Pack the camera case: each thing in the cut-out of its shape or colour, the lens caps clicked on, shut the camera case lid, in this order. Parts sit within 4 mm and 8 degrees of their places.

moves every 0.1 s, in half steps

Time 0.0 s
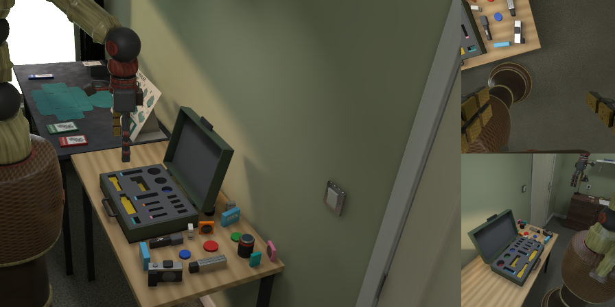C529 R448657526499600500525500403132e362556577

R497496501
B502497505
B507488518
R497498501 B515477536
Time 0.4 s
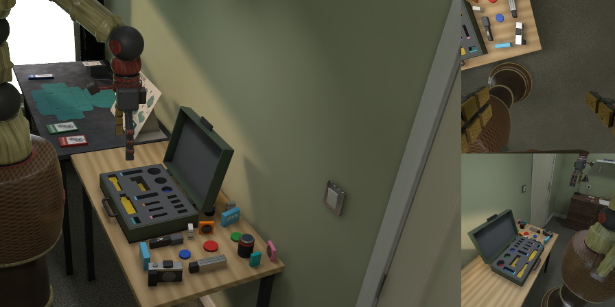C529 R450657527500600500527500404132e364556576

B523467552
B528460564
B530456570
B530456570
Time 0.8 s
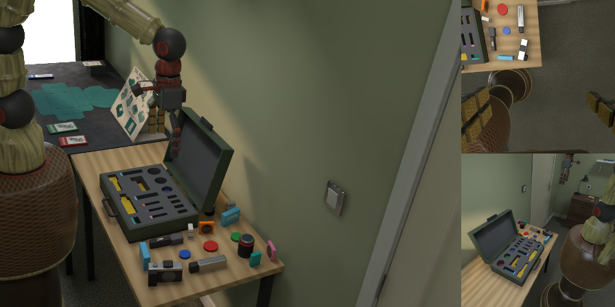C529 R474658535499600500543500410132e381556570

B528460563
B522467551
B515477535
B507489517
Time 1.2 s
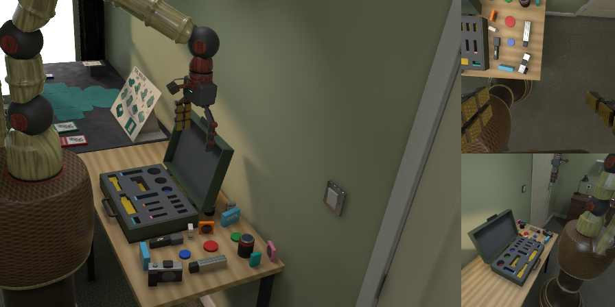C529 R495658548499600500556500417132e394556568

hold
hold
hold
hold
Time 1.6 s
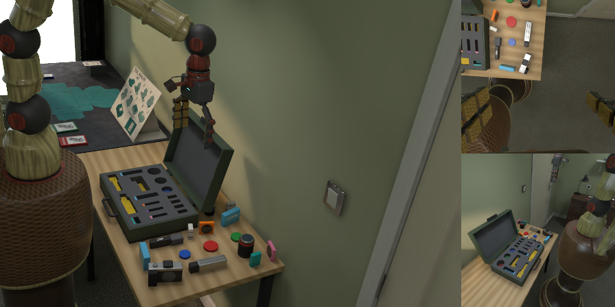C529 R493657548500600500556500417132e395556568

hold
hold
hold
hold
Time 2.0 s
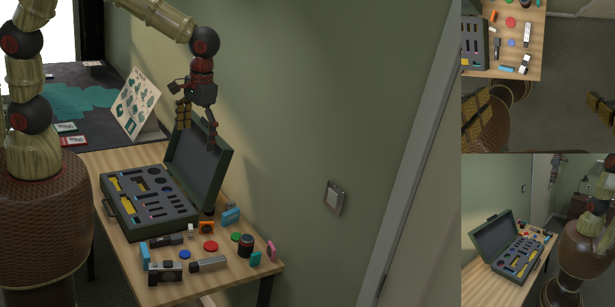C529 R494657547499600500556500417132e396556567

R488518504500502500460
R487546508500504500460
R482580511500506500460
R480596514500508500500
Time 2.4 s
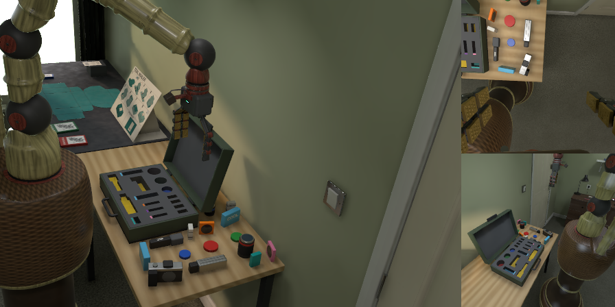C529 R492669549499600500554501416132e397557567

R473610516500510500500
R471612516501512498500
R471612517501514498500
R471610517501514498500
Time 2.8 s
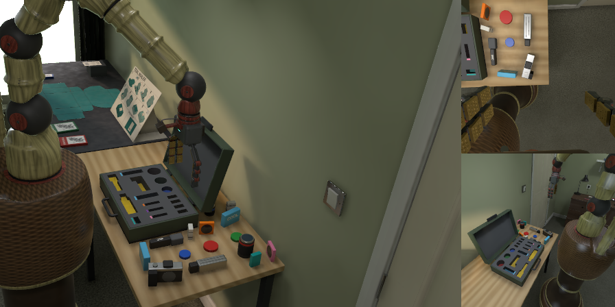C529 R488690552499600500547501412129e403561567

R473612516499514497460
R474612514499514497460
R476612515501516498460
R476612515500516500460
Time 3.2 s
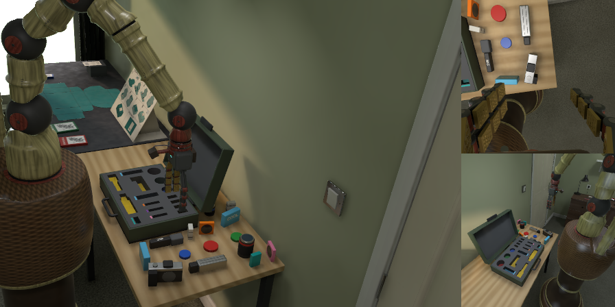C529 R482716555499600500536500407092e412567566

R476614513500514500460
R476612513501514498460
R478612514501514498500
R481612512501514498500
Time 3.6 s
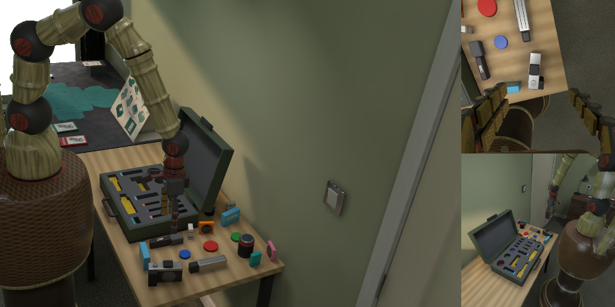C529 R479740558499600500526500404088e426578565

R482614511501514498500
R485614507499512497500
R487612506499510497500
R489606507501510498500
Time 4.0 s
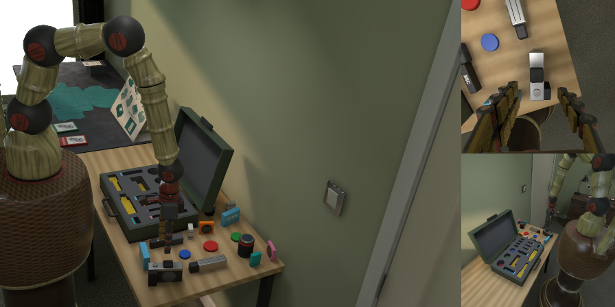C529 R476761560499600499519500402059e440593564

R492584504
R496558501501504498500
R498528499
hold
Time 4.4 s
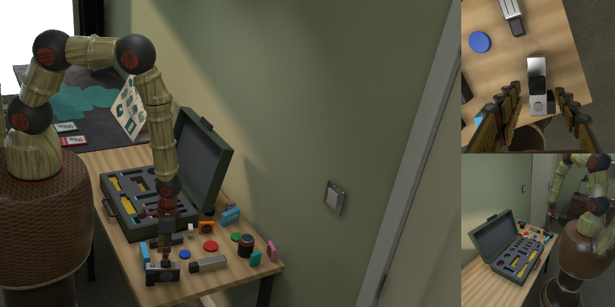C529 R475775560499600500515500401052e447605563

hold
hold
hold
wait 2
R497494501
